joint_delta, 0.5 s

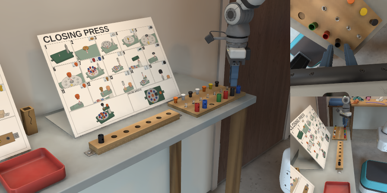R joints -8 18 121 0 41 -47, 488 57 57, 1 0 -100, 82 -58 0, 24. Torso joints 398. Camera -276 777 424, 83 -42 -38, -46 -89 -3

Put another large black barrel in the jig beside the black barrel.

R497530512499459504500
